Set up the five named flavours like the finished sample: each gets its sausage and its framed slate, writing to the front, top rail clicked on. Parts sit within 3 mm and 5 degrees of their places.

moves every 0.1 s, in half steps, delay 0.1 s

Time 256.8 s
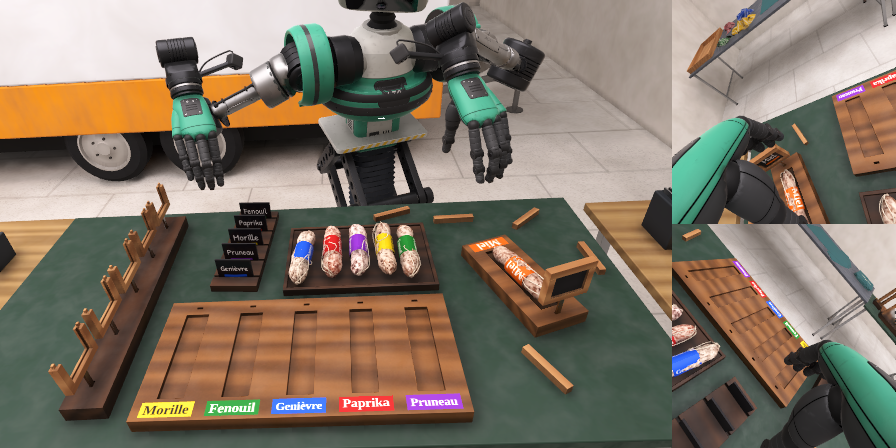C535 R432604447500600499533500406096t515488623i521606624m504606625r487607622l472604602e404612528 L548595425500600500467500595096t515512623i521394624m504394625r487393622l472396602e593580507

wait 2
Ri501500500r500489501l500498501
Ri502500500m501500500r500458494l502476507
Rm502500500r502437467l506446496
Rm502500500r503451448l507440468
Ri501500500l505463455
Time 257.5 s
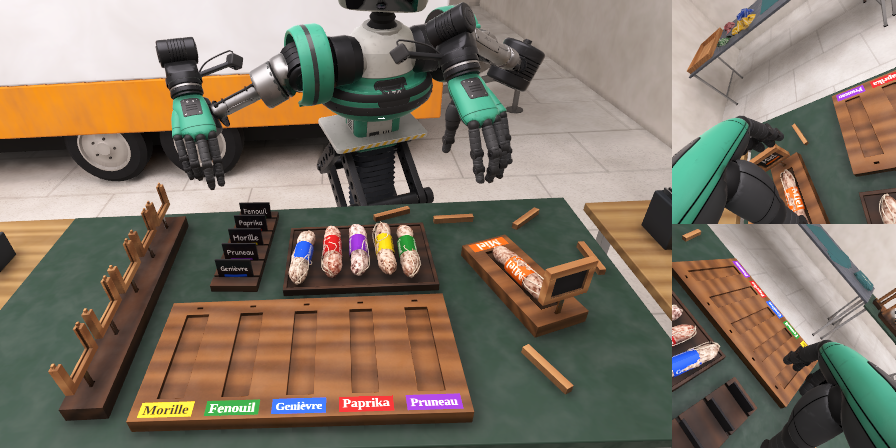C535 R432605447500600499533500406096t515488623i523605624m505606625r489549601l476560605e404612528 L548595425500600500467500595096t515512623i521394624m504394625r487393622l472396602e593580507

Rl501490466
hold
Ri500498501r500501495l500501494
R512506500498494502500t500506501i500491501m500494500
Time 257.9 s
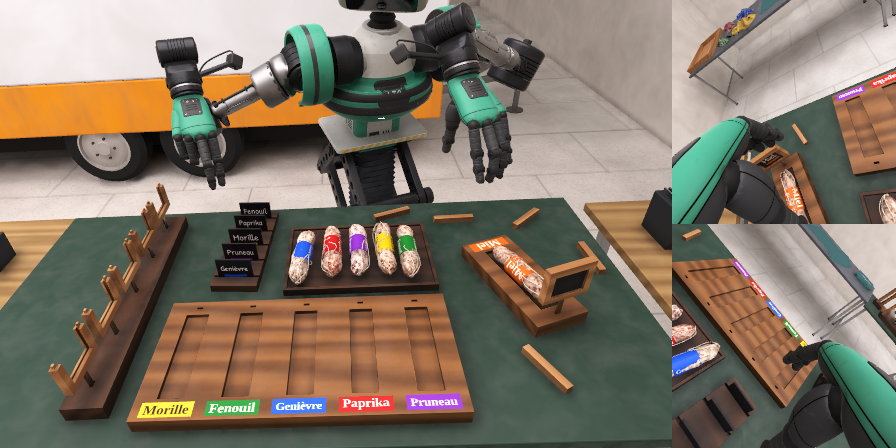C535 R432605447500600499533500406096t515488623i524605624m506606625r490539570l478538562e404612528 L548595425500600500467500595096t515512623i521394624m504394625r487393622l472396602e593580507

R529516502497486505500t500511501i500486501m500488500
R549528503495474507500t500512501i500488500m500488500
R565536504493466509500t500513500i500490500m500488500
R573542503491462509500t500512500i500489500m500488500
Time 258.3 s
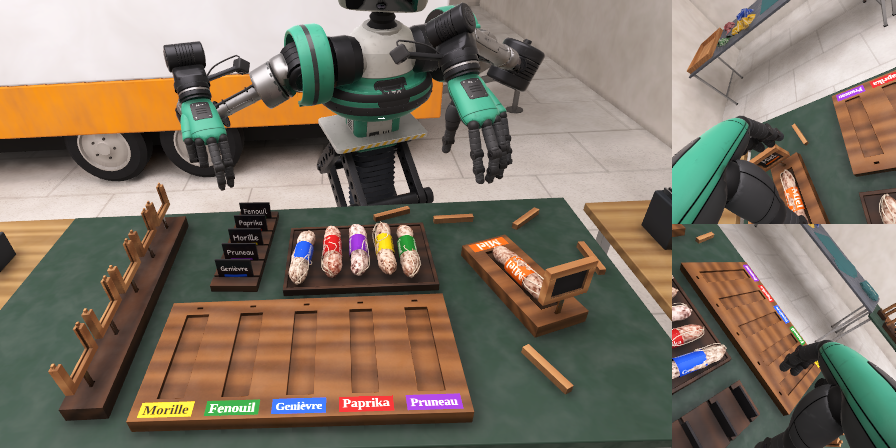C535 R439608448496600497544499410077t515500624i524590626m506594625r490540566l479539560e405613529 L548595425500600500467500595096t515512623i521394624m504394625r487393622l472396602e593580507

R576544505491462509500t500513500i500489500m500488500
R576544505491460507500t500501500i500501500m500496500
R576544505489460508500t501513499i500496499m500495499r500500499l500501499
R573544503489460506500t500501500i500496500m500497500r499500500l500501500
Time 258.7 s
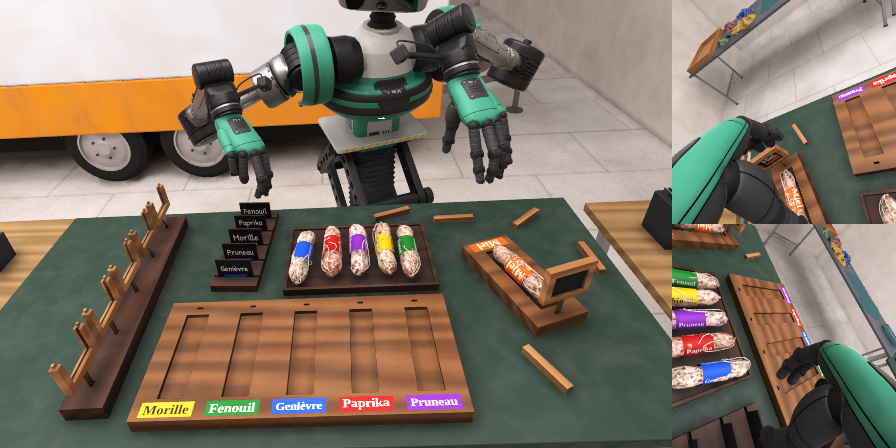C535 R454617448492599489567497426057t515511624i524583626m506583625r490540566l479539560e405615530 L548595425500600500467500595096t515512623i521394624m504394625r487393622l472396602e593580507

R574544505489462506500t500504500m500495500r499500500e498496500
R574544505488462504500t500511498i500494499m500494499r500500499l501500500e498492498
R574544505486460504500t502527494i499488498m500488497r501500497l501500497e497490494
R573544503486460502500t500498500i500501500m500500501r501500500l501500500
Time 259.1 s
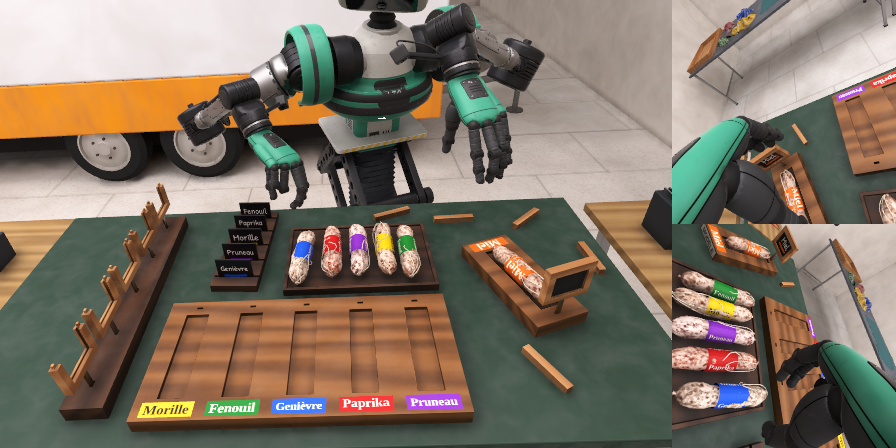C535 R469626449492597479584495446037t516522623i523574625m506575624r490540565l479539559e405613529 L548595425500600500467500595096t515512623i521394624m504394625r487393622l472396602e593580507

R571546503486460502500r500500501l500500501
R571544503486460502500
R571544503486460500500m500502500
R573542503488460500500
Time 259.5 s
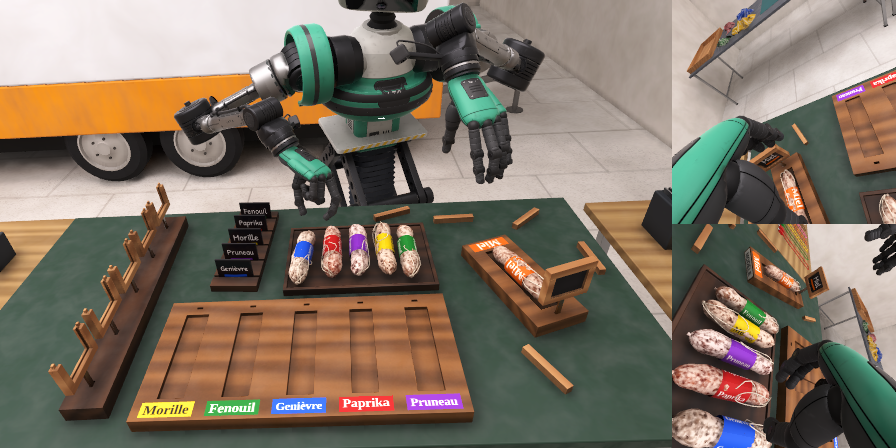C535 R484635449497595468596494472044t515517624i524577625m506577626r490540566l479539559e404609524 L548595425500600500467500595096t515512623i521394624m504394625r487393622l472396602e593580507

R571542501488462498500
R563540500488466498500e499430452
R553534500490470498500e501428453
R532520499492480499500e505446465
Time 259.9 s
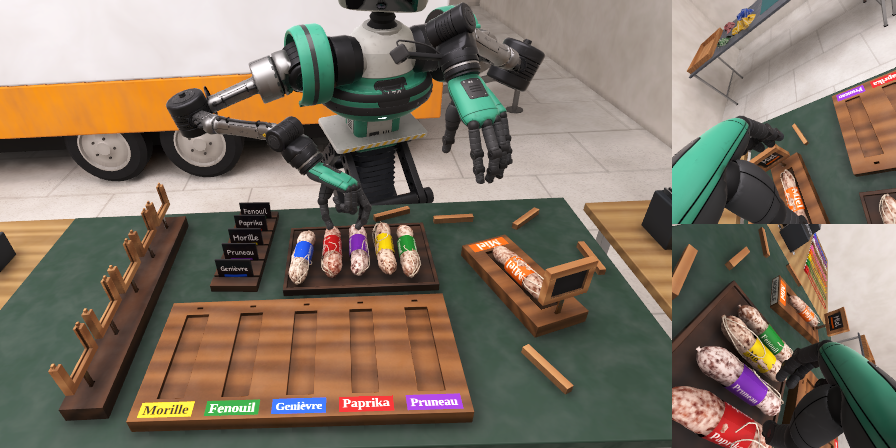C535 R498644450507592461600492498045t515517624i524577625m506577625r490540566l479539559e404596515 L548595425500600500467500595096t515512623i521394624m504394625r487393622l472396602e593580507

R512508496496492499500e504480485
Re498496500
hold
hold
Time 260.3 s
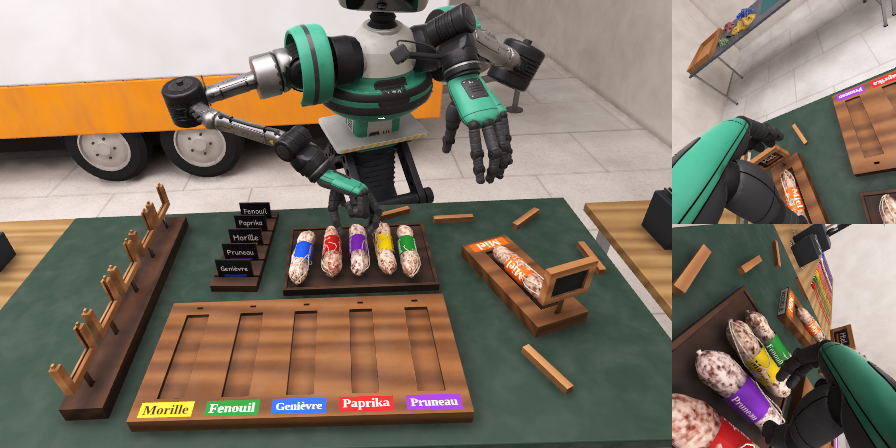C535 R501645450510591459600491504045t515517624i524577625m506577625r490540566l479539559e404594513 L548595425500600500467500595096t515512623i521394624m504394625r487393622l472396602e593580507

R508516499t500502500m500499500
R514534500t500501500i500499500
R514544500
R506546501
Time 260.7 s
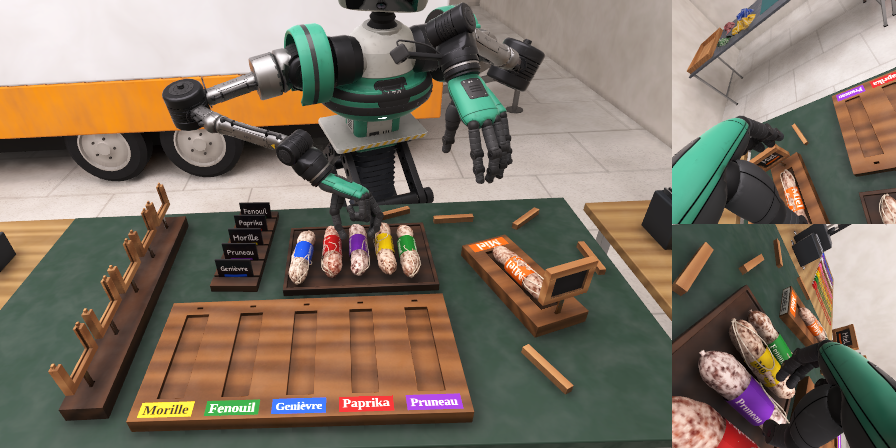C535 R503650450510591459600491504044t515518624i524576625m506576625r490540566l479539559e406600512 L548595425500600500467500595096t515512623i521394624m504394625r487393622l472396602e593580507

R500542500
R498534500 L500498502
R500518500
R500506500
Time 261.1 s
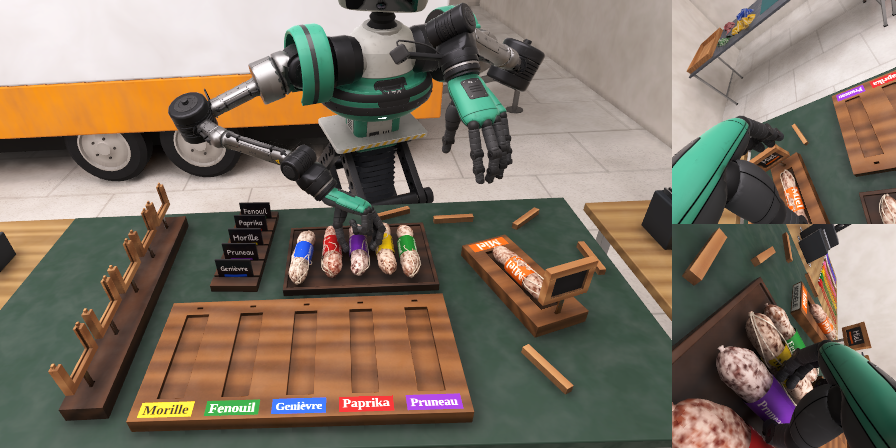C535 R503657449510591459599491504043t515518624i523576625m506576625r490540566l479539559e407604513 L548595425500600500467500595096t515512623i521394624m504394625r487393622l472396602e593580507

hold
Rt500502500i500498500m501498500
Rt500504500i500495500m501495500
R498506500502500502500
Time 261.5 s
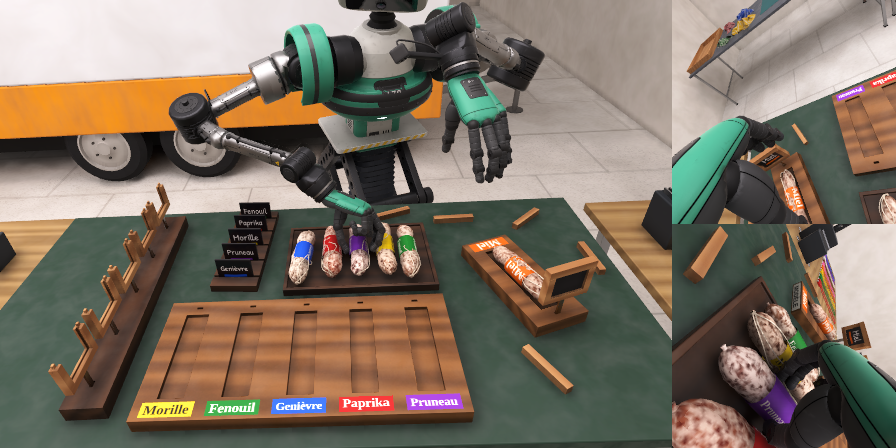C535 R503657449511591459599490504040t515518624i523573625m506573625r490540566l479539559e407604513 L548595425500600500467500595096t515512623i521394624m504394625r487393622l472396602e593580507

Rt500499500i500495500m500496500
Ri500495500m500496500
Rt500503500i500499500m500500501
Rt501510499i500497499m500498499r500500498l500500499
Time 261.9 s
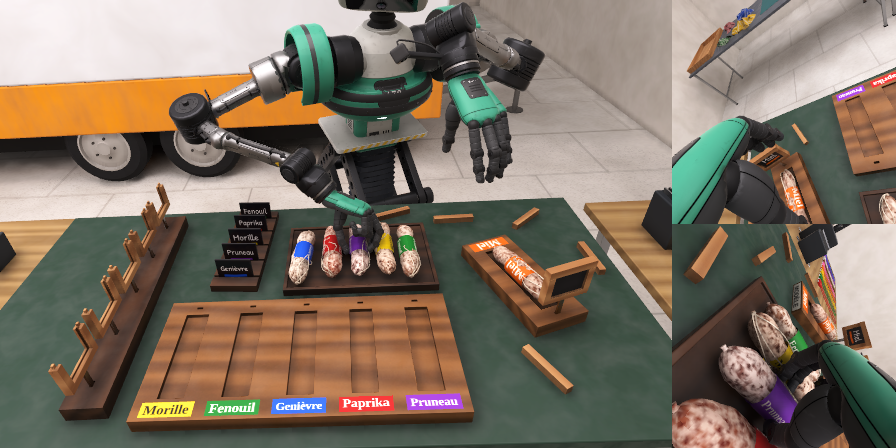C535 R503657450511591460599490504036t515518624i524569625m506568625r490540566l479539559e407605513 L548595425500600500467500595096t515512623i521394624m504394625r487393622l472396602e593580507

Rt501517497i499495498m500496498r500500497l500500497
Rt501518497i499493498m500494498r500500497l501500497
Ri499492498m500493498r500500497
Ri499491498r500500497l501501498
Rl500500498
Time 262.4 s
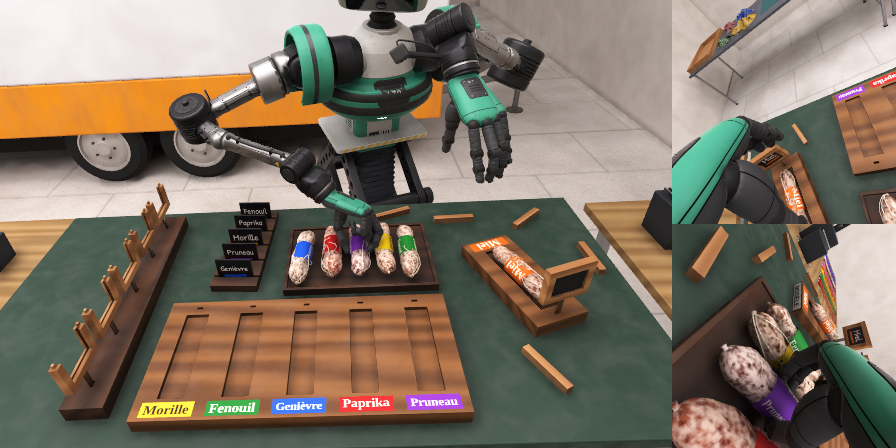C535 R503658449511591460599490504033t515521624i523569625m506568624r490540561l479540556e407604513 L548595425500600500467500595096t515512623i521394624m504394625r487393622l472396602e593580507

Rt501517496r500500497l500500498
Rl500500498
R500488500r500501497l500501498
R500462500
R506432485t501514497i499493498m500494498l500501498
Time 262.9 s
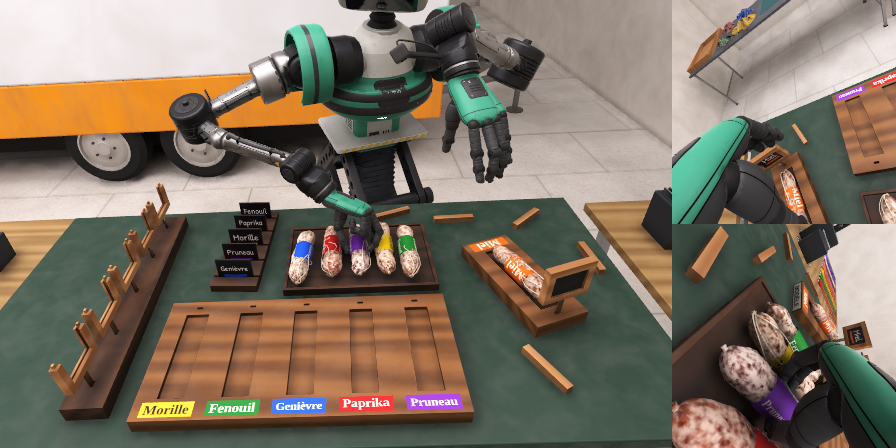C535 R503657450510591460599491504033t515521624i523569625m506569625r490541558l479540553e406603513 L548595425500600500467500595096t515512623i521394624m504394625r487393622l472396602e593580507

R514416461t501516497i499492498m500493498r500501499
R524428434i499491498l500501499
R533452410r499501499
R540476395t501517496r499501499
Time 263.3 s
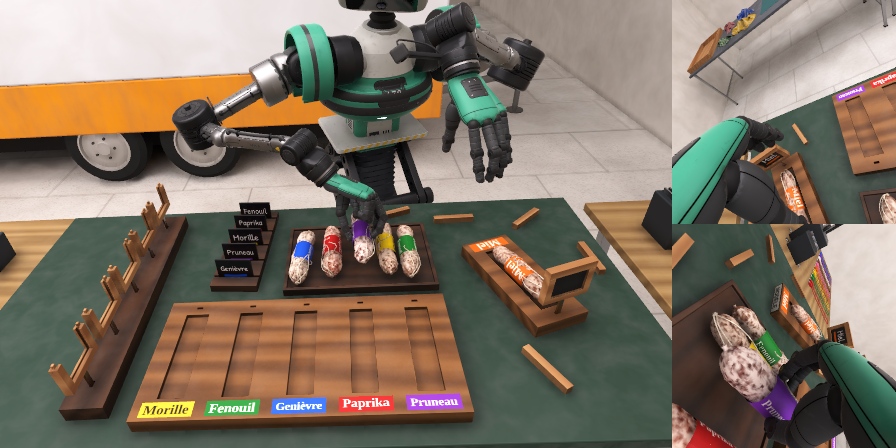C535 R506643440510591460599491504033t515521624i523569625m506569625r490542557l478542551e415613504 L548595425500600500467500595096t515512623i521394624m504394625r487393622l472396602e593580507

R543488388
R542494388
R540494389
R539494387
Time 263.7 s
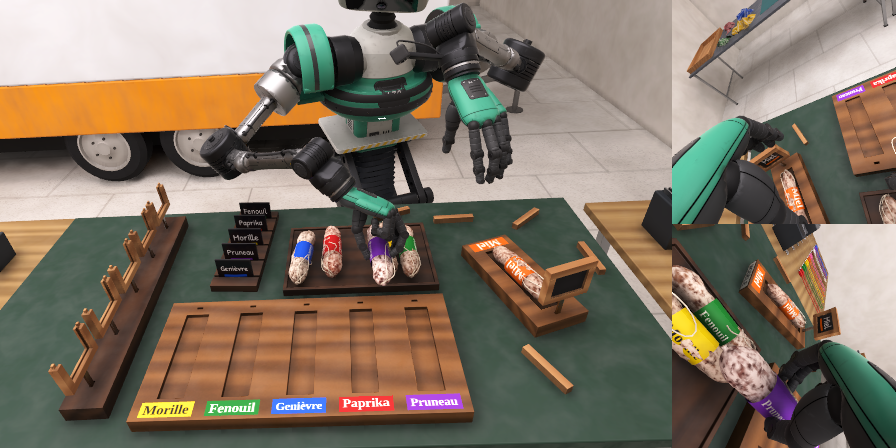C535 R515641418510591461600491504033t515521624i523569625m506569625r490542556l478542551e434620489 L548595425500600500467500595096t515512623i521394624m504394625r487393622l472396602e593580507

R539496387
R539502387
R538514389
R533524402
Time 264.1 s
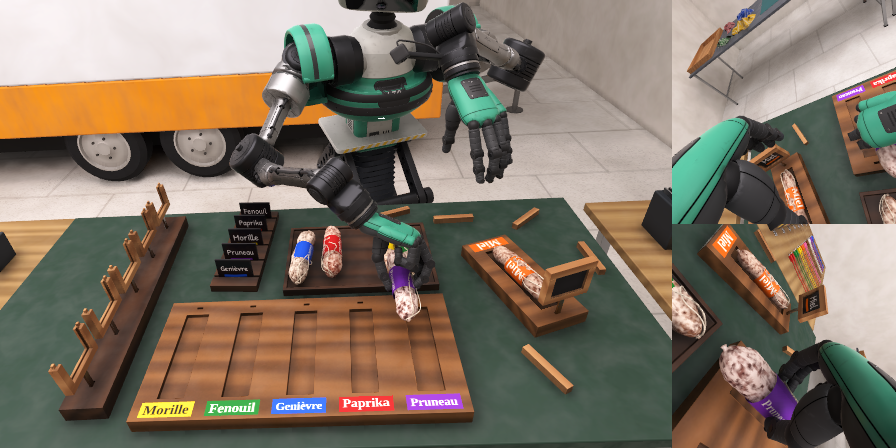C535 R523642395510592461600491505033t515521624i523569625m506569625r490542556l478542551e455616477 L548595425500600500467500595096t515512623i521394624m504394625r487393622l472396602e593580507

R524534421496502499500
R514530449
R504516475
hold
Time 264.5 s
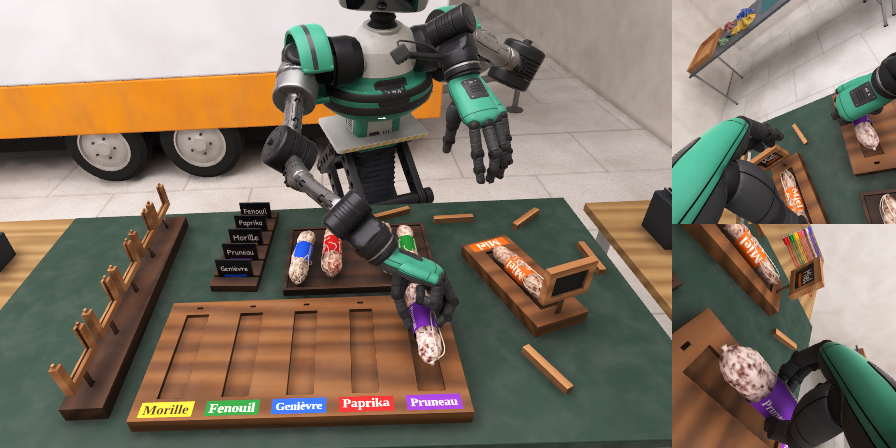C535 R529648382510591460600491504033t515521624i523569625m506569625r490542556l478542551e469609473 L548595425500600500467500595096t515512623i521394624m504394625r487393622l472396602e593580507

hold
R496500501
hold
hold
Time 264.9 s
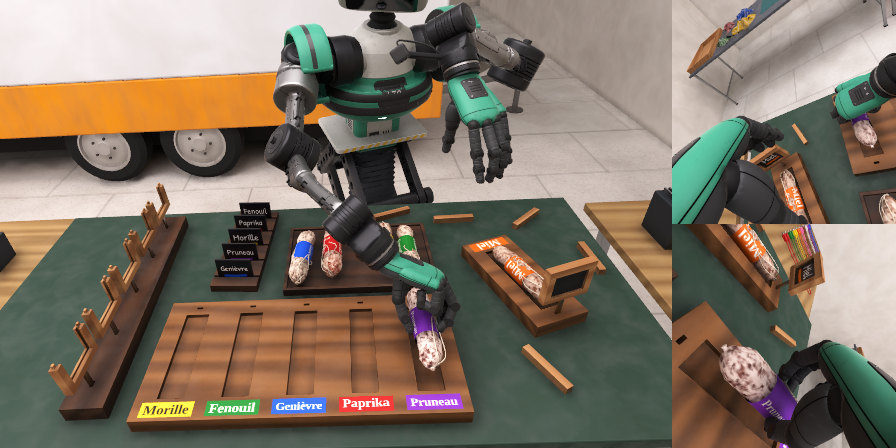C535 R528648381510591460600491504033t515521624i523569625m506569625r490542556l478542551e469610473 L548595425500600500467500595096t515512623i521394624m504394625r487393622l472396602e593580507

R500514500
R502530500502502500500
R502540500
R502534500502502500500
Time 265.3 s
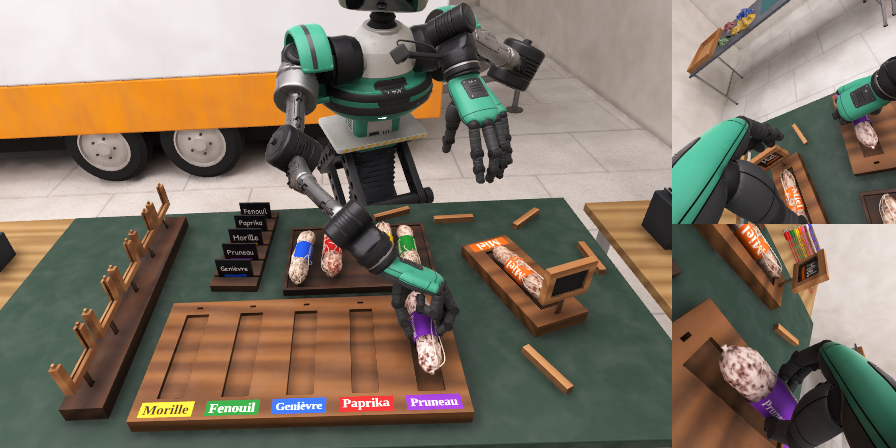C535 R528653381510591460600491503033t515521624i523569625m506569625r490542556l478542551e470611473 L548595425500600500467500595096t515512623i521394624m504394625r487393622l472396602e593580507

R500524500500502500500
R500516502t502513497i500494498m499494498
Rt501504500i500498500m500498500
Rt500499500i500501500m500501500
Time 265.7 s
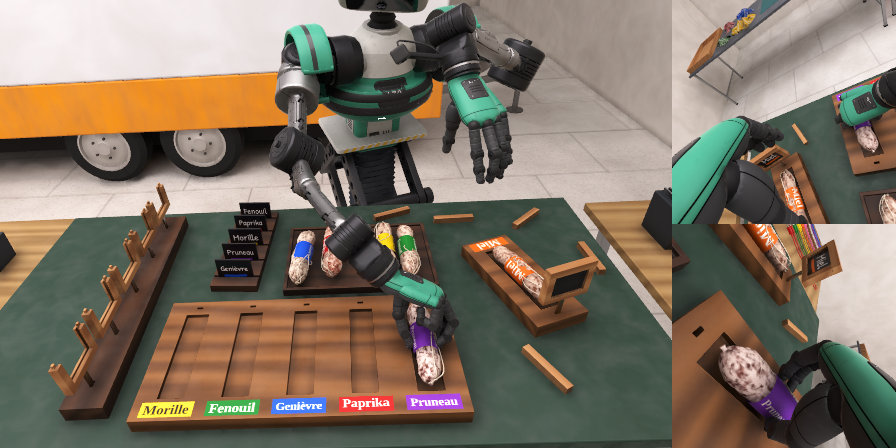C535 R528657381509591460600491502033t515521624i524569625m506569625r490542556l478542551e471612474 L548595425500600500467500595096t515512623i521394624m504394625r487393622l472396602e593580507

Rt500499500i500501500
Rt500499500i500502500m500502500
R500502500t500499500i500502500m500502500
Rt500498500i500503500m500503500
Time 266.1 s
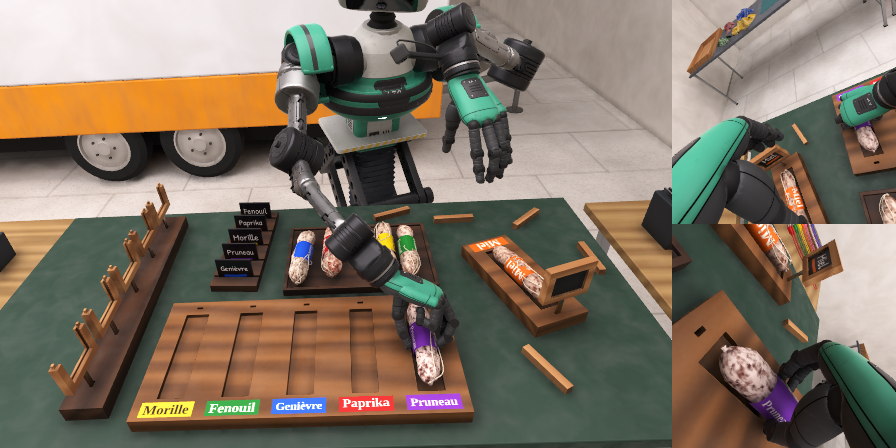C535 R528658381509591460600491502037t515519625i524571625m506571625r490542556l478542551e471612474 L548595425500600500467500595096t515512623i521394624m504394625r487393622l472396602e593580507

Rt500497500i500503500m500503500
Rt500497500
Rt501497500
hold
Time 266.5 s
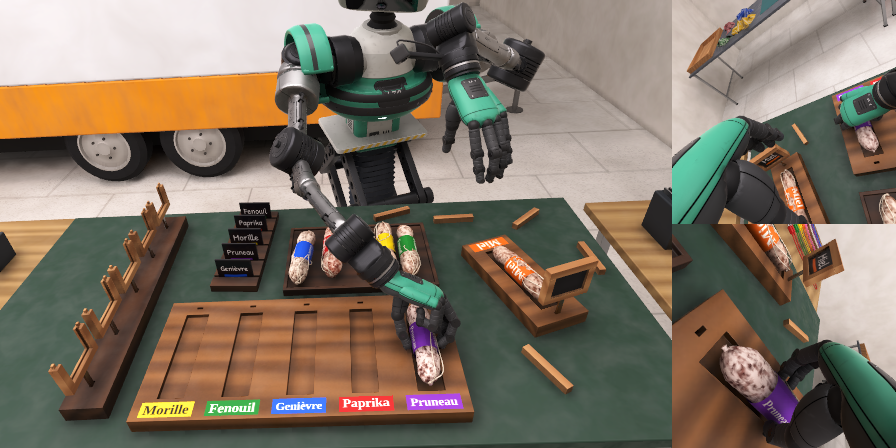C535 R528658381509591460600491502044t515516624i524575625m506574625r490542556l478542551e471612474 L548595425500600500467500595096t515512623i521394624m504394625r487393622l472396602e593580507

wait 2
R500472500t501498500i500502500m500502500r500498503l500500502
R500442500m500503500r500498506l501498505
R500408500t500501500i500502500r500498506l500499503
R498394502r500500503l501498505
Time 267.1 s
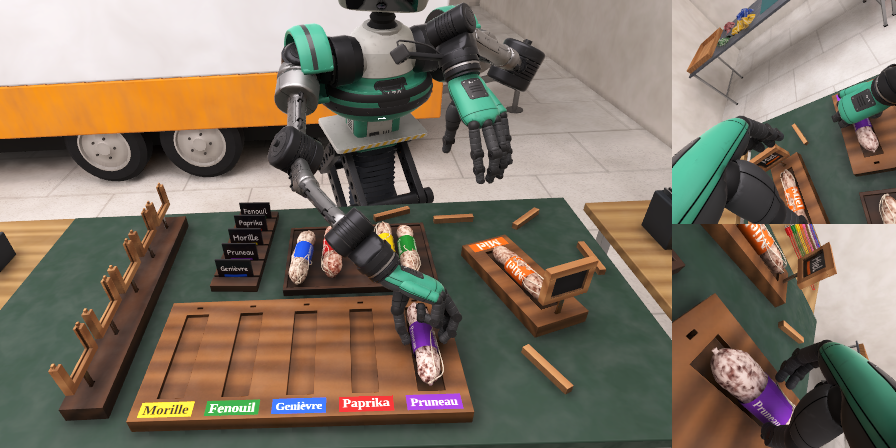C535 R528651381509591460600491502047t516514624i524576625m506577625r490540560l478540554e469609473 L548595425500600500467500595096t515512623i521394624m504394625r487393622l472396602e593580507

R498382502r500500502e488452486
R498384502r500500502
R500398502r500500502l500500502
R500420502r500500502
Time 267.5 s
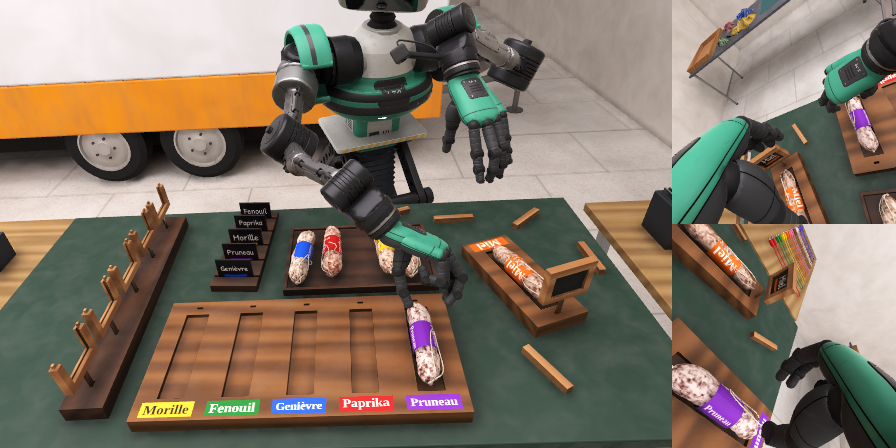C535 R528628381509591460600491502046t515516624i524577625m506577625r490540564l479539558e468600471 L548595425500600500467500595096t515512623i521394624m504394625r487393622l472396602e593580507

R500454502r500500502
hold
hold
R500500500
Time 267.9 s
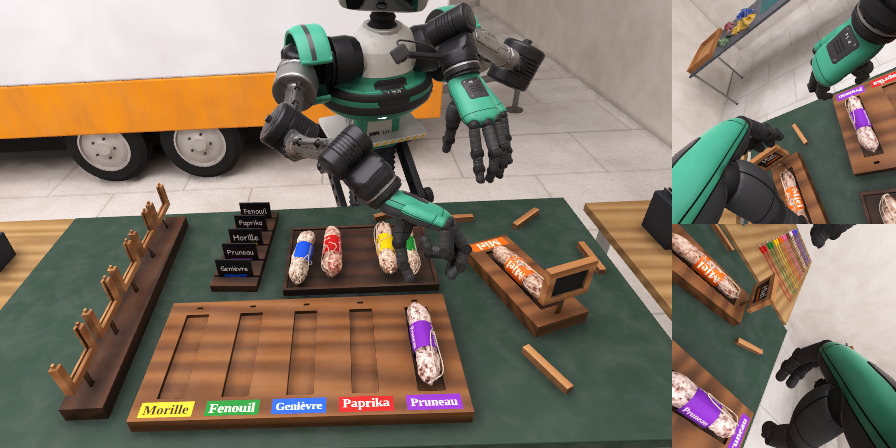C535 R528620381509591460600491502046t515516624i524577625m506577625r490540566l478539559e468597470 L548595425500600500467500595096t515512623i521394624m504394625r487393622l472396602e593580507

hold
B502498498
B506494492
B512487482
B519479473
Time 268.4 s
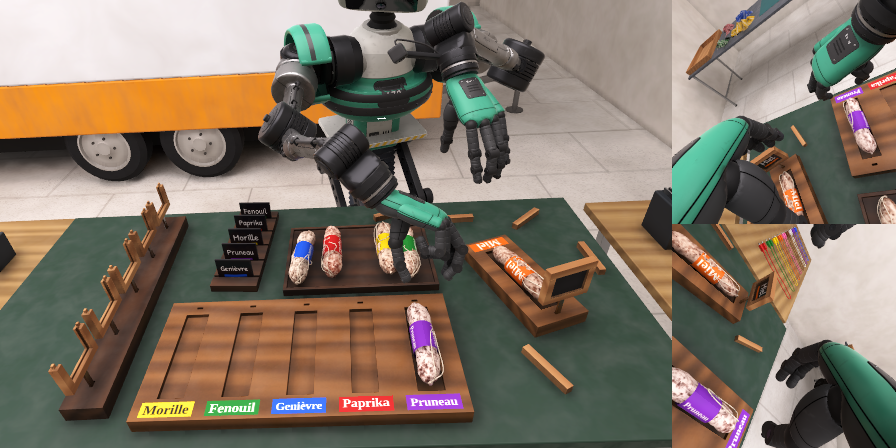C535 R524619379508591460600491500046t515516624i524577625m506577625r490540566l478539559e465597468 L544595423500600500469500595096t515512623i521394624m504394625r487393622l472396602e590580503

B525472465
B530467459
B532464454
B534462451
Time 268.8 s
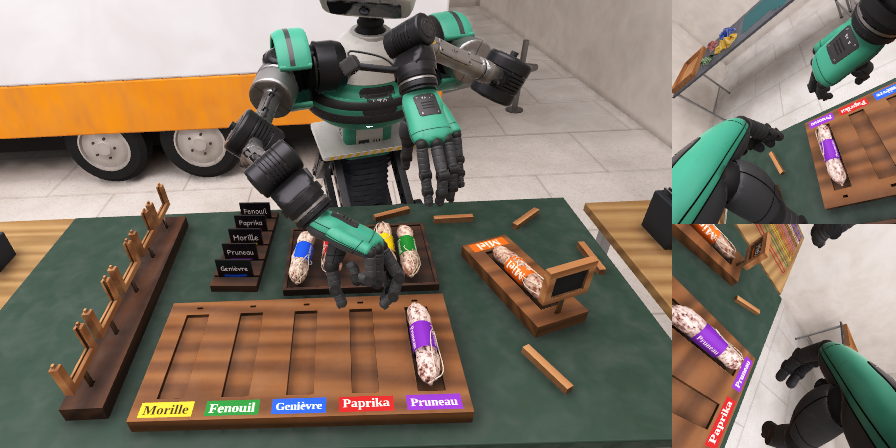C535 R493620364504591459599491489046t515516624i524577625m506577625r490540566l478539559e445597460 L519596405500600500480500598096t515512623i521394624m504394625r487393622l472396602e573580481

B533462451
B532463453
B529467458
B526471463
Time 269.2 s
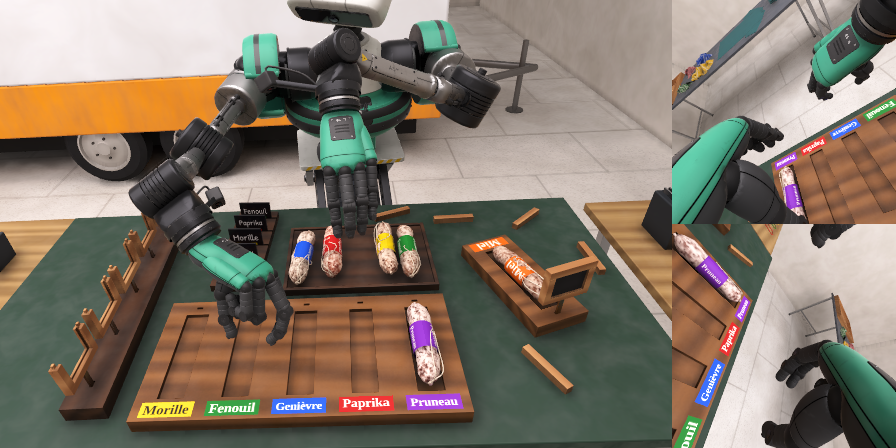C535 R456620353499591459597491476046t515516624i524577625m506577625r490540566l478539559e421597454 L486596390500600501493500600096t515512623i521394624m504394625r487393622l472396602e551580458

B520478471
B514484480
B507492490
hold
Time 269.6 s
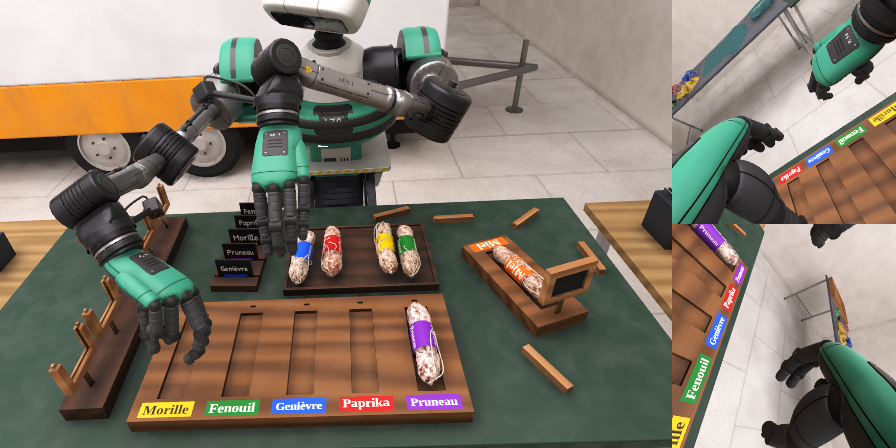C535 R437620349497591460595490470046t515516624i524577625m506577625r490540566l478539559e409597452 L470596384501600501499499600096t515512623i521394624m504394625r487393622l472396602e539580448

hold
hold
hold
hold
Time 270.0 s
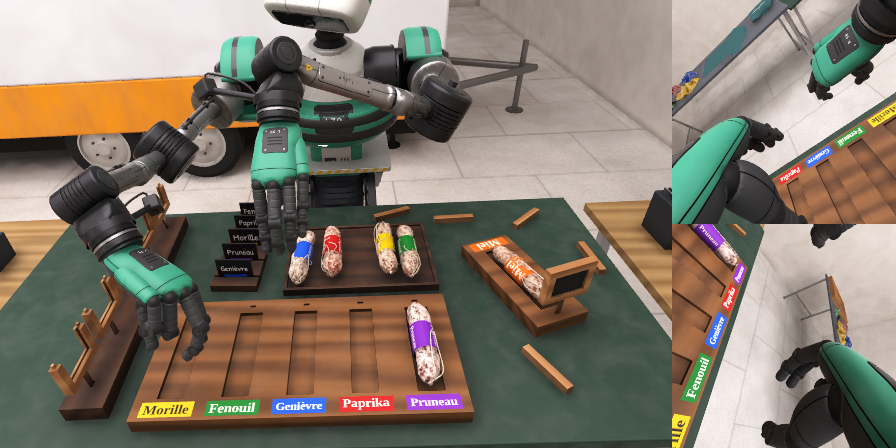C535 R439620349496591459595491470046t515516624i524577625m506577625r490540566l478539559e410597453 L471595385500600500499500600096t515512623i521394624m504394625r487393622l472396602e539580448

hold
hold
hold
E504500
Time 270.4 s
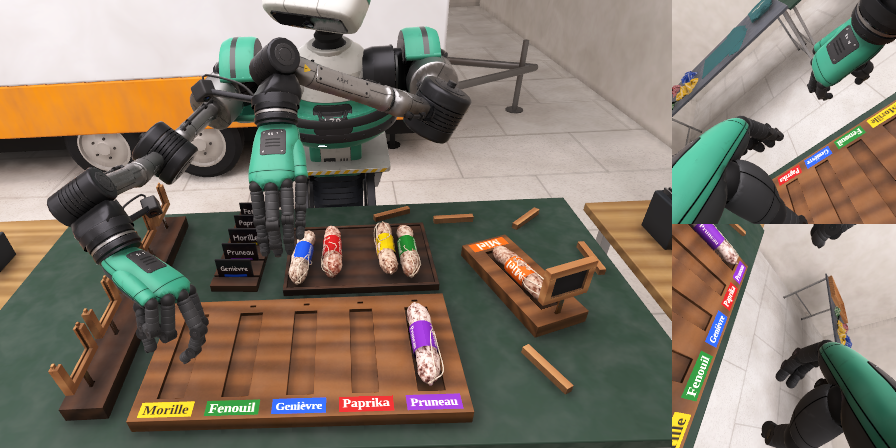C535 R438620349496591459595491470046t515516624i524577625m506577625r490540566l478539559e410597453 L471595385500600500499500600096t515512623i521394624m504394625r487393622l472396602e539580448

E524501
E554503
E582504
E593504
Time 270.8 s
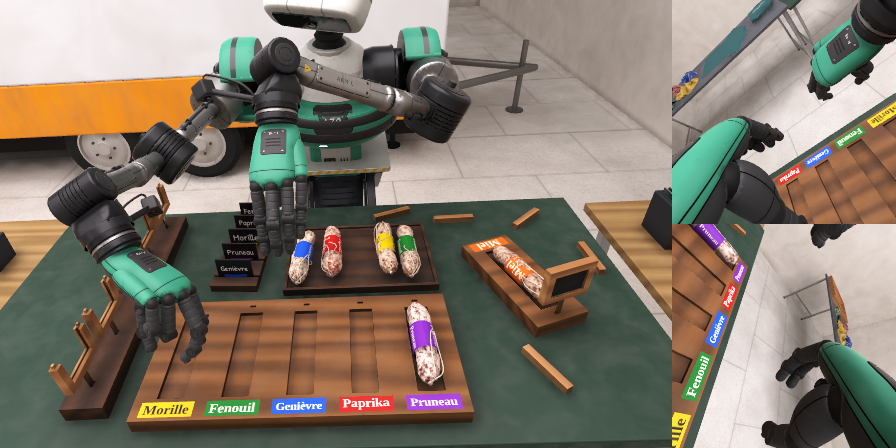C535 R438620349496591459595491470046t515516624i524577625m506577625r490540566l478539559e410597453 L471595385500600500499500600096t515512623i521394624m504394625r487393622l472396602e539580448

E581504
hold
hold
hold
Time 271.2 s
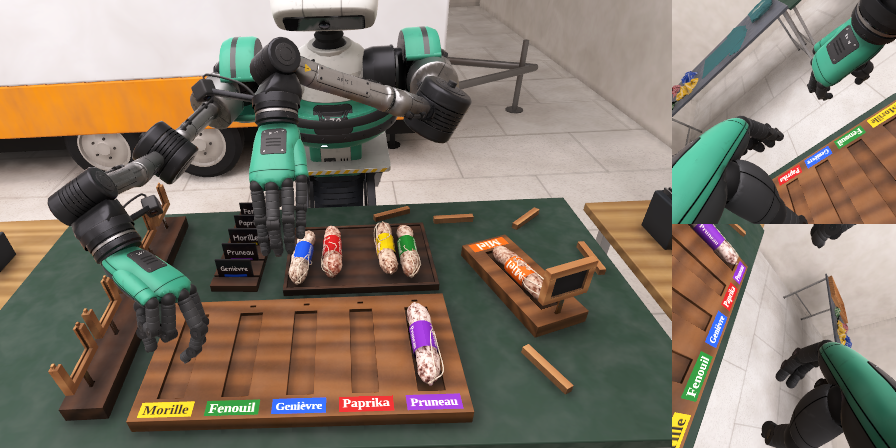C535 R438620349496591459595491470046t515516624i524577625m506577625r490540566l478539559e410597453 L471595385500600500499500600096t515512623i521394624m504394625r487393622l472396602e539580448

hold
hold
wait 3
Re488488502
Re480480505
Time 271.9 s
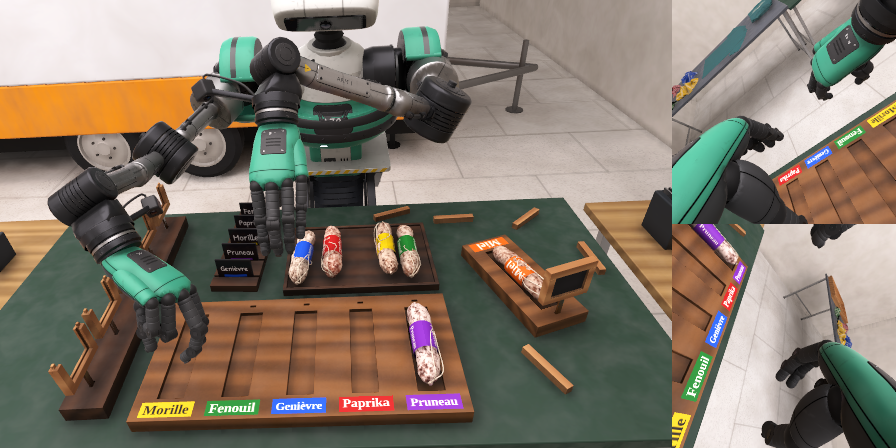C535 R438620349496591459595491470046t515516624i524577625m506577625r490540566l478539559e409597453 L471595385500600500499500600096t515512623i521394624m504394625r487393622l472396602e539580448

R498498500e478474505
Re480474505
R498498500e482472505
Re486474505
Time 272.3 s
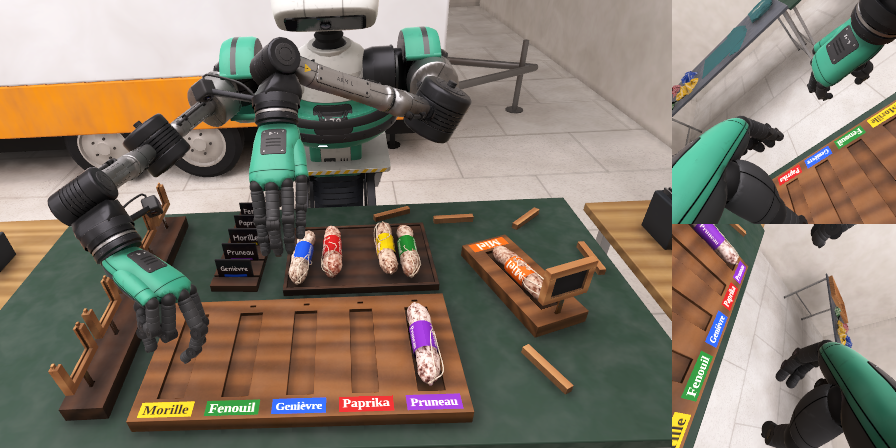C535 R438620349496591459595491471046t515516624i524577625m506577625r490540566l478539559e405591454 L471595385500600500499500600096t515512623i521394624m504394625r487393622l472396602e539580448

Re488472504
Re488472506
Re490474506
R498498500
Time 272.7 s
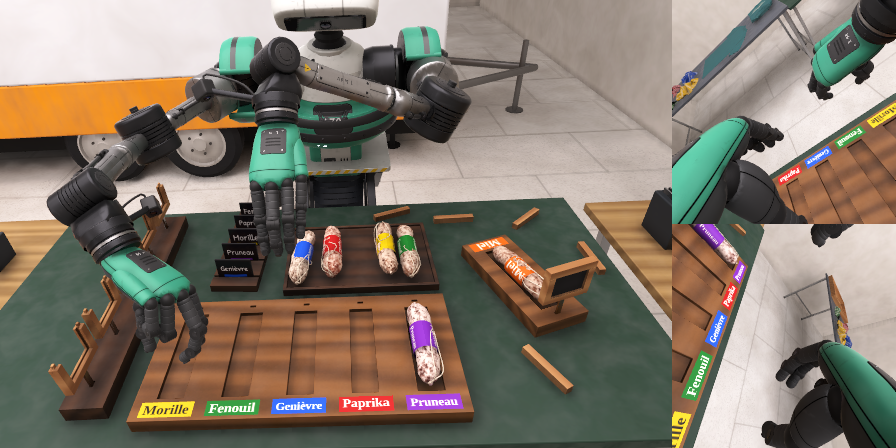C535 R438620349496591459595491471046t515516624i524577625m506577625r490540566l478539559e403586454 L471595385500600500499500600096t515512623i521394624m504394625r487393622l472396602e539580448

hold
hold
hold
R504500504 L504500502
R513506524502498500500 L528500503
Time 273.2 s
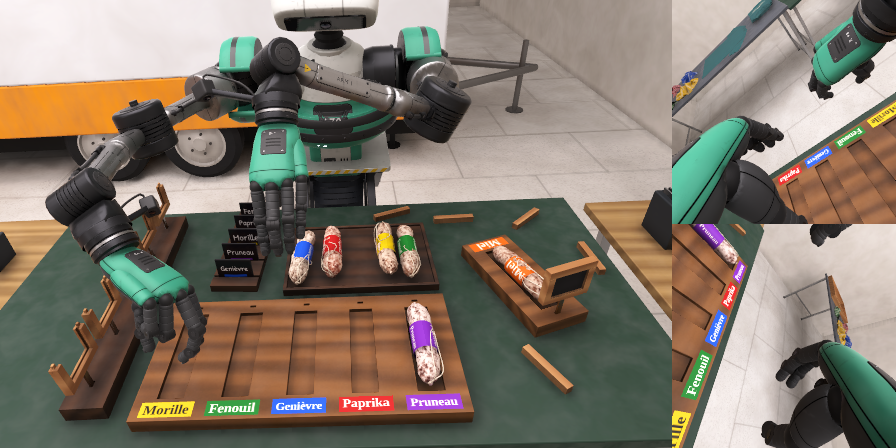C535 R438620349496591460595491471046t515516624i524577625m506577625r490540566l478539559e402585455 L471595385500600500499500600096t515512623i521394624m504394625r487393622l472396602e539580448

R522512545506496498500 L558498504
R533520571508494498500e441510534 L590498505e590502501
R543522586510492498500e439508540 L610498506e606500508
R550526596512490498500e443508540 L622498506e607508516
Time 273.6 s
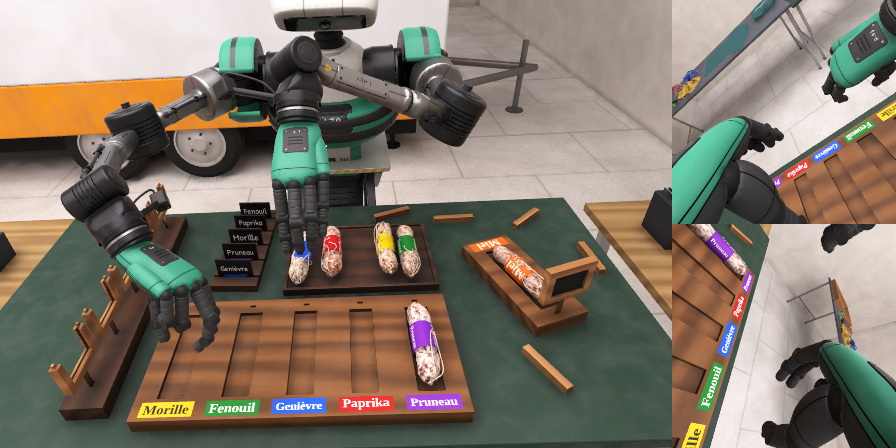C535 R443623359498593463596491473046t515516624i524577625m506577625r490540566l478539559e392587461 L484596385500600500499500600096t515512623i521394624m504394625r487393622l472396602e555582448

R550526596512490496500 L620498508e599518520
R550528598512490496500 L620500508e595518527
R548528596512490498500 L618500506e593516535
R550526596514490497500 L620498506
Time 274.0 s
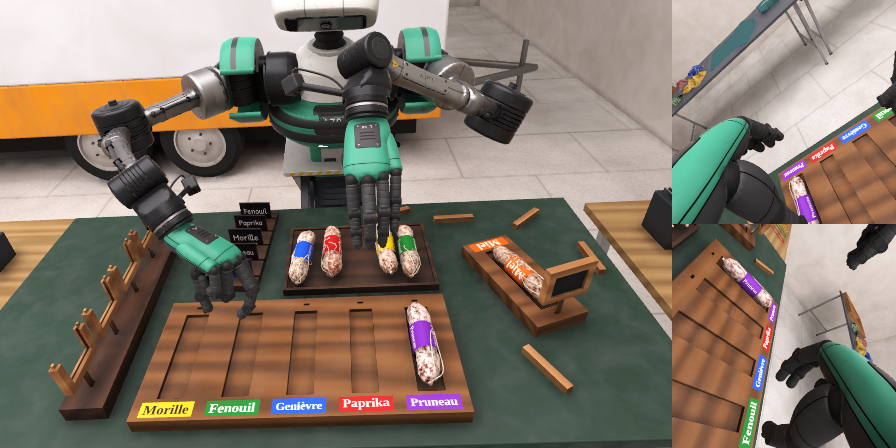C535 R453628379503595469597490479046t515516624i524577625m506577625r490540566l478539559e384589468 L508595387500600500499500600096t515512623i521394624m504394625r487393622l472396602e574585453

R550526596514490497500 L620498506500502500500
R550526596514490497500 L620498508
R548526596512490498500 L616500506
R550526594512490498500e487502517 L600500506
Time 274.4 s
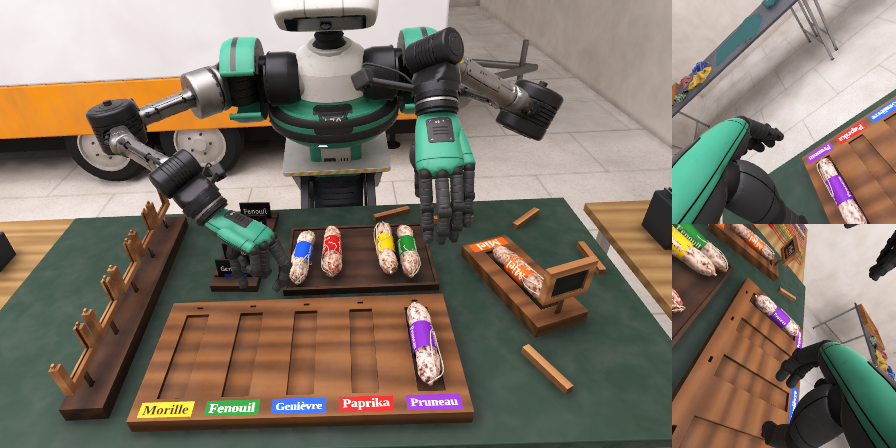C535 R463633399506597478598491485046t515516624i524577625m506577625r490540566l478539559e379591473 L532595388500600500500500600096t515512623i521394624m504394625r487393622l472396602e590588463

R547528594512490498500e490500512 L578500505
R550526594512490500500 L544498502
R548528596512490500500
R550526596512490500500 L500498500
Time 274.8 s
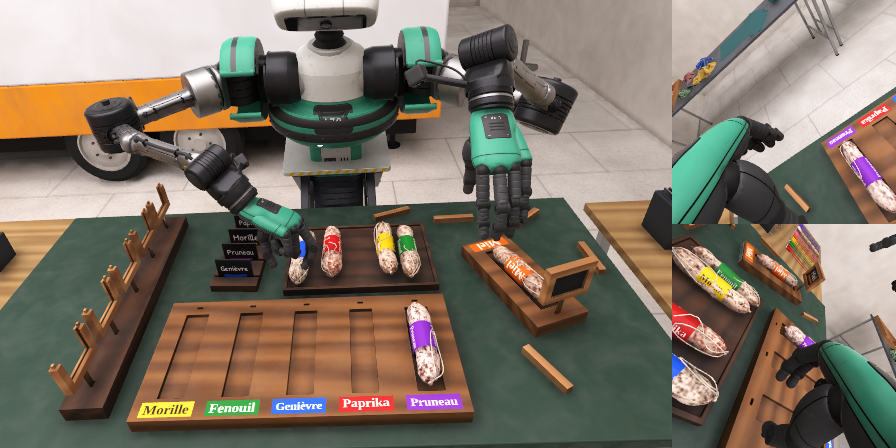C535 R473638419508599486599491491046t515516624i524577625m506577625r490540566l478539559e378591475 L546595389500600500500500600096t515512623i521394624m504394625r487393622l472396602e596589467

R548526594514490497500 L498500500
R550526594512490498500
R547526592512492500500e508508492
R543522580510492500500e512504488
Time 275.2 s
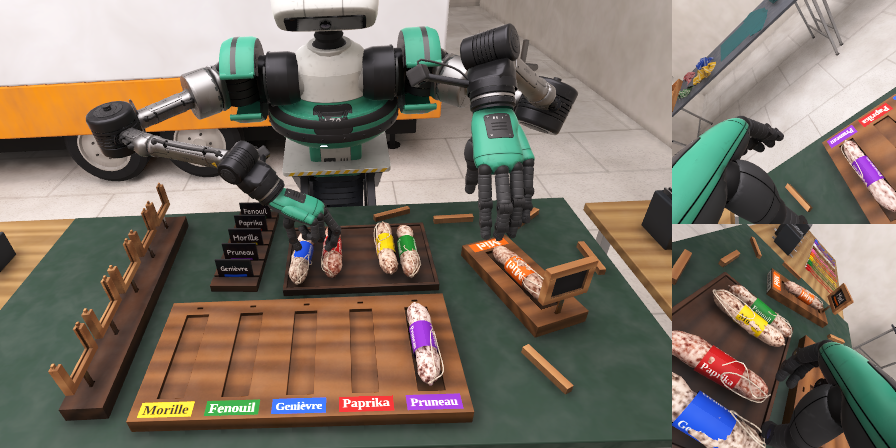C535 R483643438510599495599490497046t515516624i524577625m506577625r490540566l478539559e378594475 L545595388500600500500500600096t515512623i521394624m504394625r487393622l472396602e596589467

R532516561508494500500
R517510535
R507504514
hold
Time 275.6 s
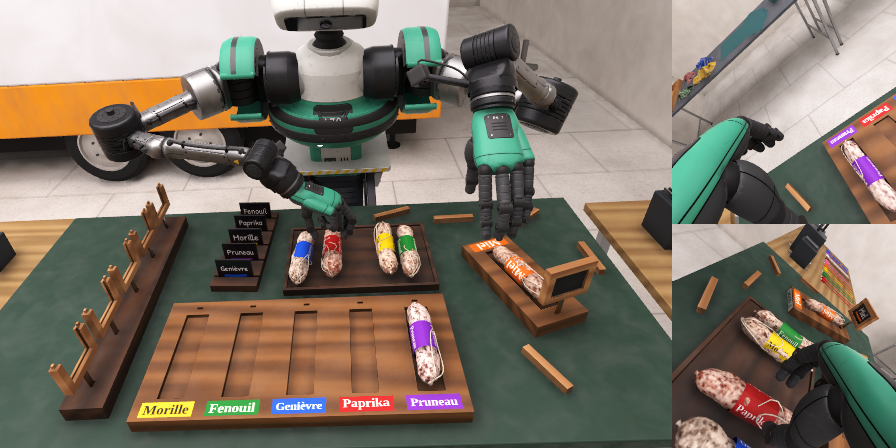C535 R489646449510600500600490500046t515516624i524577625m506577625r490540566l478539559e380595473 L545595388500600500500500600096t515512623i521394624m504394625r487393622l472396602e596589467

hold
hold
R504516502502498500500t500502500i500499500m500499500
R508534506t500505500i500498500m500498500
